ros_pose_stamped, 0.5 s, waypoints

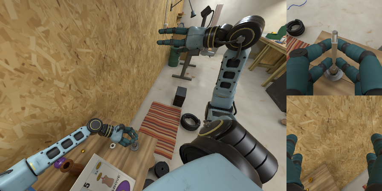R 413 -403 553, 95 16 -26, 4 -91 -42, 112, tips 19 -66 131, 19 66 131, -19 66 131, -19 -66 131. L 334 -142 122, -49 -66 -57, -80 59 0, 0, tips 19 6 131, 19 -7 131, -19 -9 131, -19 9 131. Base. Camera 120 -51 664, 59 -43 -68, -59 -81 0
right_pose: {position: {x: 0.4135, y: -0.4031, z: 0.5530}, orientation: {x: -0.786, y: 0.112, z: -0.579, w: 0.185}}
right_gripper: {position: 0.1117}
right_thumb: {thumb_x: 0.0186, thumb_y: -0.0659, thumb_z: 0.1312}
right_index: {index_x: 0.0186, index_y: 0.0657, index_z: 0.1312}
right_middle: {middle_x: -0.0186, middle_y: 0.0657, middle_z: 0.1312}
right_ring: {ring_x: -0.0186, ring_y: -0.0657, ring_z: 0.1312}
left_pose: {position: {x: 0.3342, y: -0.1419, z: 0.1224}, orientation: {x: 0.400, y: -0.791, z: 0.208, w: 0.414}}
left_gripper: {position: 0.0000}
left_thumb: {thumb_x: 0.0186, thumb_y: 0.0056, thumb_z: 0.1306}
left_index: {index_x: 0.0186, index_y: -0.0074, index_z: 0.1306}
left_middle: {middle_x: -0.0186, middle_y: -0.0093, middle_z: 0.1312}
left_ring: {ring_x: -0.0186, ring_y: 0.0090, ring_z: 0.1312}
base: {forward: 0.0000, left: 0.0000, turn_left: 0.000}

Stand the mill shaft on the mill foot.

left_pose: {position: {x: 0.3341, y: -0.1423, z: 0.1040}, orientation: {x: 0.400, y: -0.791, z: 0.208, w: 0.414}}
left_thumb: {thumb_x: 0.0186, thumb_y: 0.0030, thumb_z: 0.1301}
left_index: {index_x: 0.0186, index_y: -0.0042, index_z: 0.1287}
left_middle: {middle_x: -0.0186, middle_y: -0.0037, middle_z: 0.1290}
left_ring: {ring_x: -0.0186, ring_y: 0.0034, ring_z: 0.1290}
base: {forward: 0.0001, left: 0.0000, turn_left: 0.000}
